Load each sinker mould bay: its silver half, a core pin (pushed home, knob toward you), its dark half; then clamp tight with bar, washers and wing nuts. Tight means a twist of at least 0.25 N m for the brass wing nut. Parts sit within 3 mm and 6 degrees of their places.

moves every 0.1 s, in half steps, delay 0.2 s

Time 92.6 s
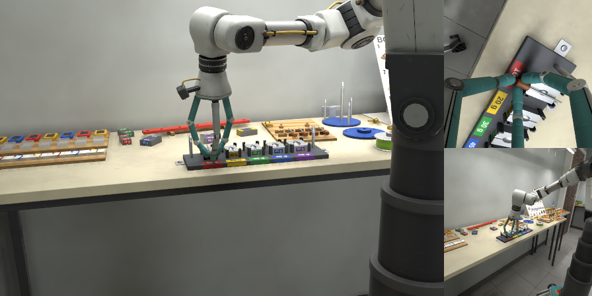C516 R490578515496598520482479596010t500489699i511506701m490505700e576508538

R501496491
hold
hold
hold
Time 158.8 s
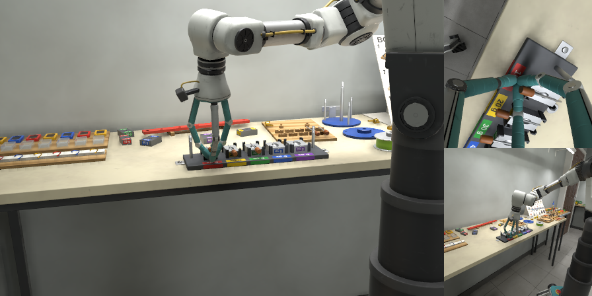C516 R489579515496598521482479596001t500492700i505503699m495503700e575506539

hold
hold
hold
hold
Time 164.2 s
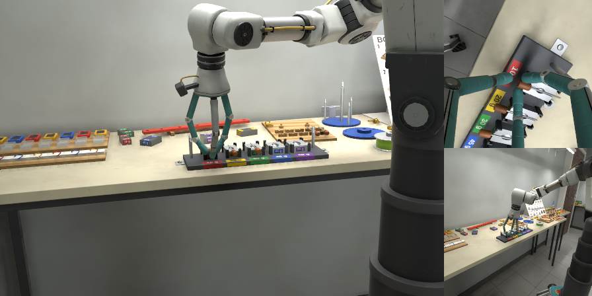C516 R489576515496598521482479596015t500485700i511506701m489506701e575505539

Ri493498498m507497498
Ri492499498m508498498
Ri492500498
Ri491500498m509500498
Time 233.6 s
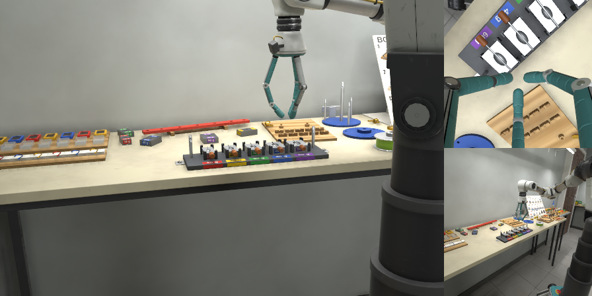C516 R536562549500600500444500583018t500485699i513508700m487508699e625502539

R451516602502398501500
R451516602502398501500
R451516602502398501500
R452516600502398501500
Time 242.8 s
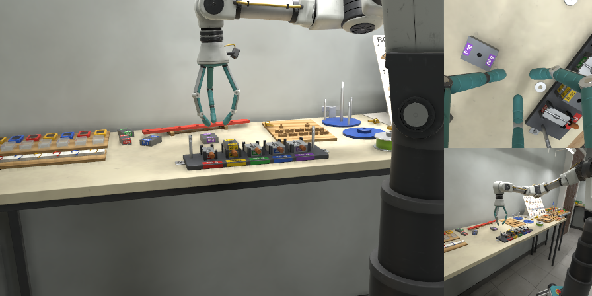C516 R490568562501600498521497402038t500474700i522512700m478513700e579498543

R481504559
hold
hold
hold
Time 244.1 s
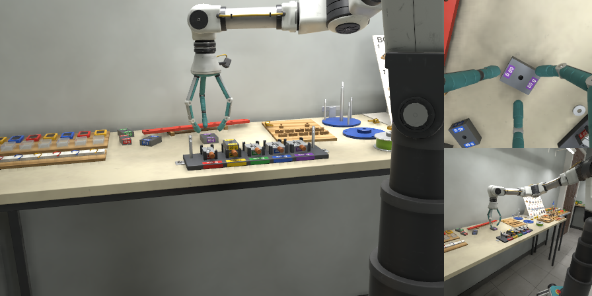C516 R486578575500600500523500403057t500465700i530517700m470518700e572500541

hold
hold
R501500496
hold
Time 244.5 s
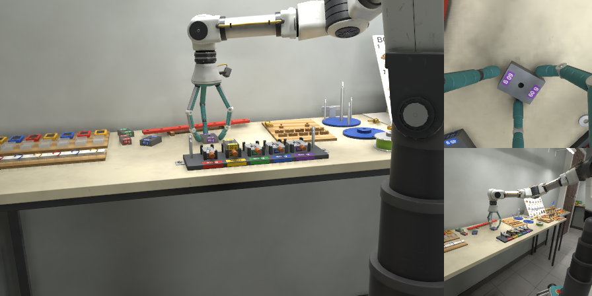C516 R486582575500600500524500403057t500465700i530517700m470518700e571501540

hold
Rt500503500i497498500m503498500
Rt500505500i495497500m505497500
Rt500505500
Rt500505500i495497500m505497500
Rt500506500i499500500m501500500
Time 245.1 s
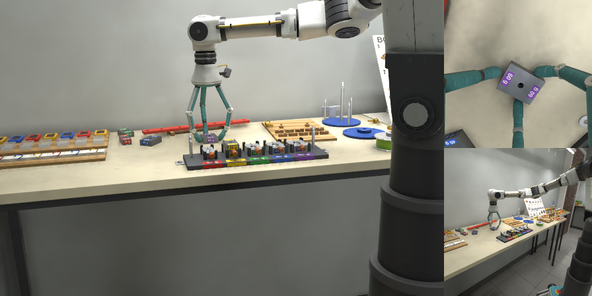C516 R486583575500600500524500403049t500469700i527515700m473516700e571501540

Rt500503499i496498499m504498499
Rt500507498i489494497m511494497
Rt500510496i481490494m519490494
Rt500512497i480490494m520490494
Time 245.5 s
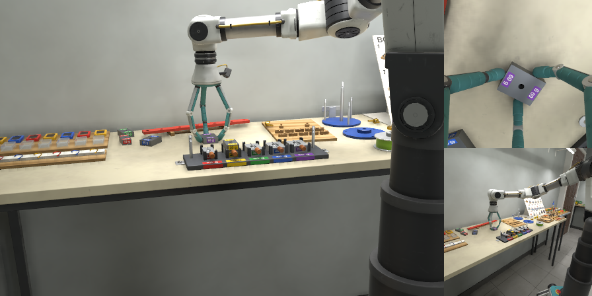C516 R486583575500600500524500403045t500473699i526515700m474515700e571501540

hold
Rt500509498i480492494
Rm520492494
hold
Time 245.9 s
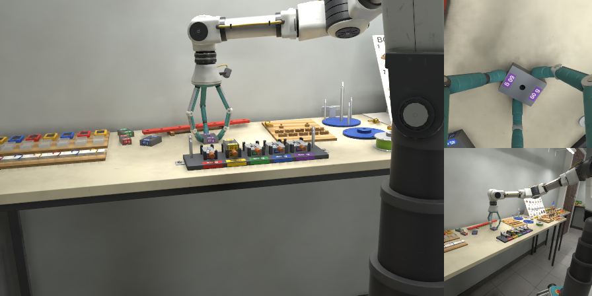C516 R486583575500600500524500403040t500476698i525513699m475513699e571501540

Ri479493494
hold
R499492497m521493494
R499470497
R506444494i480494494m521494494
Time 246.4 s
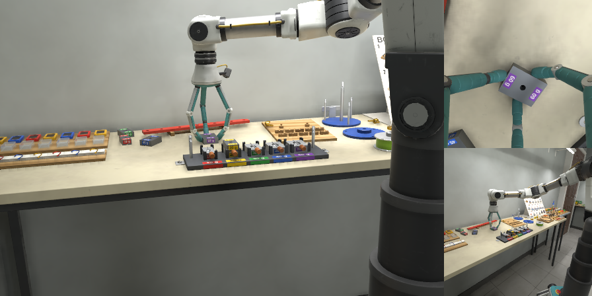C516 R486583575500600500524500403040t500476698i525513699m475513699e571501540

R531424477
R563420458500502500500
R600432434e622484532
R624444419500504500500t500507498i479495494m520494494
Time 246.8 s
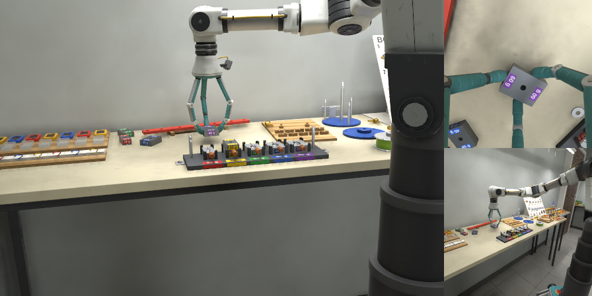C516 R489574572500600500523500403040t500477698i525513699m475514699e577499543

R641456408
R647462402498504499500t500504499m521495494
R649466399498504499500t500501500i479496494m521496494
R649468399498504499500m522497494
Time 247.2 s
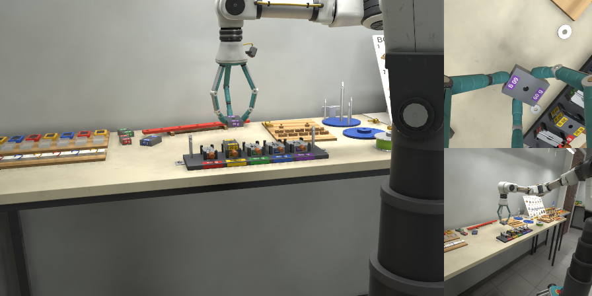C516 R511566558499600501521501402037t500482697i525513699m475513699e600497546

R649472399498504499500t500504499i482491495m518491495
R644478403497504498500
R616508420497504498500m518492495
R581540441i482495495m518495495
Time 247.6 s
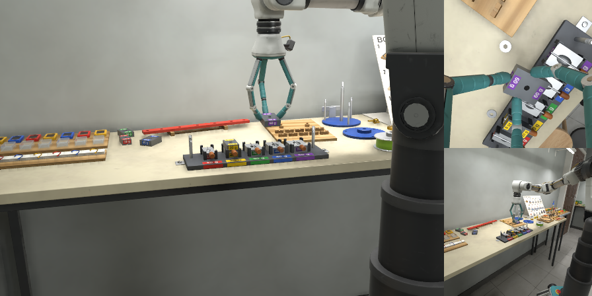C516 R531562545499600501519501402035t500482697i525510699m475510699e624489545

R545562465
R519564481
R508546491
R502524497
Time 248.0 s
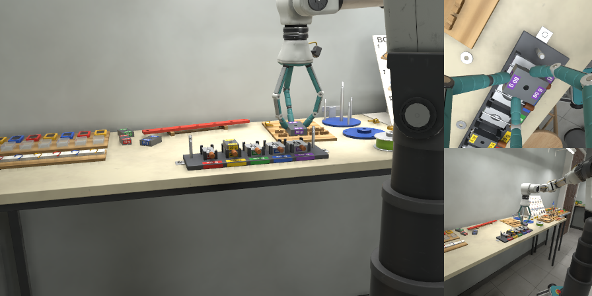C516 R541570538499600500518500402035t500482697i525510699m475511699e633487543

hold
Rm519496495
hold
hold
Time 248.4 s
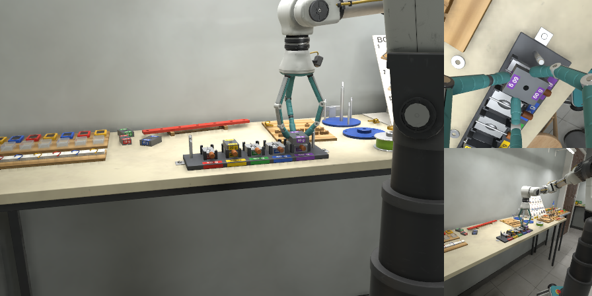C516 R542573538500600499518499402035t500482697i525510699m475511699e633488542

hold
R501502503500504504500i481496495
R500504507499508509500
R502504508
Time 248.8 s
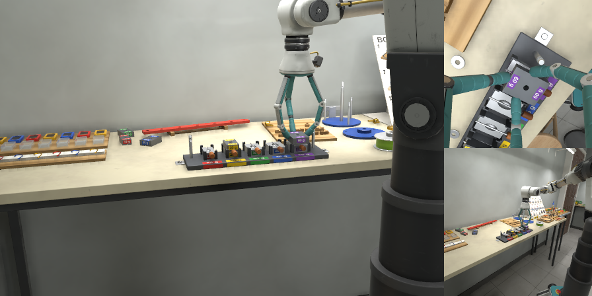C516 R542573538499600499518499402035t500482697i525510699m475511699e633488542

R501504506
R499506502
R498508499m520496495
R499510497t500501500
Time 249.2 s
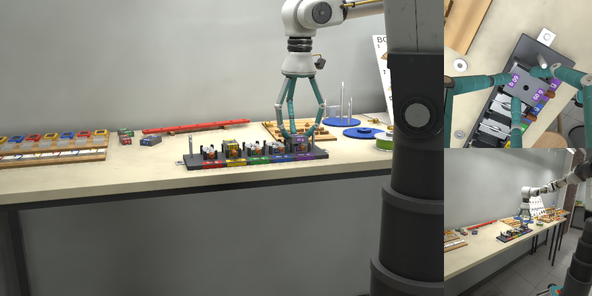C516 R542574539496600499515499401034t500484696i525511699m475511699e635487542

R499512497
Ri480496495
hold
hold
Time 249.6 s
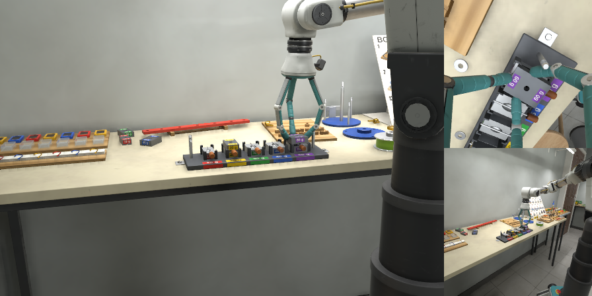C516 R541575540496600499515500401035t500483697i525511699m476511699e635487542

hold
Ri480497495
hold
R501504496m520496495
R501496496
R501490496
R501486496
R501484496m520497495
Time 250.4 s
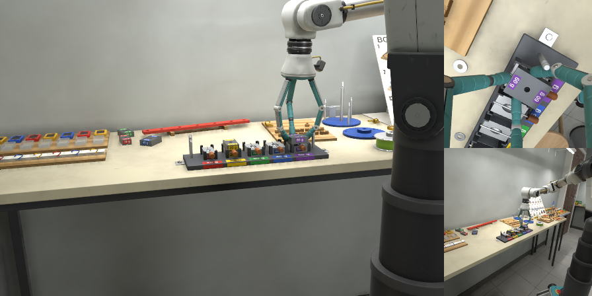C516 R542575540496600499515500401035t500482697i525511698m476511699e635487542

Rt500502499
R499490497
hold
Rt500501500
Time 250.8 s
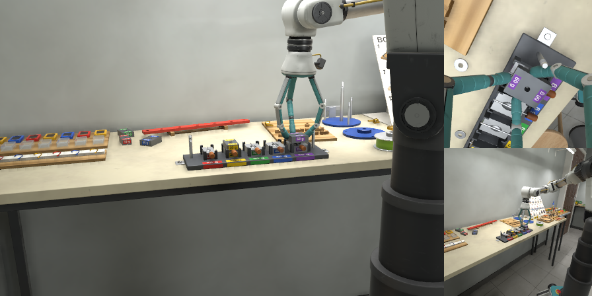C516 R542573539496600499515499401035t500483697i525511699m476511699e635487542

hold
hold
R499498497507496500500
R500500500512494500500
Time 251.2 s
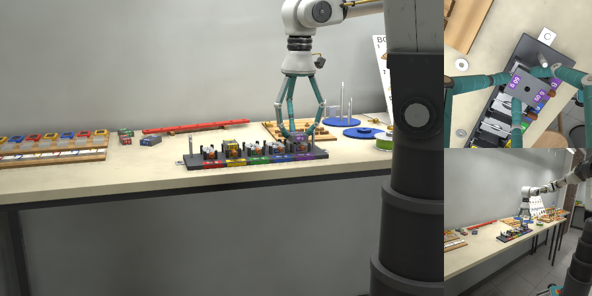C516 R542573540496600499515500401035t500482697i525511699m476511699e635487542

R501500498512494500500
R501502498
R501504498
R501508498
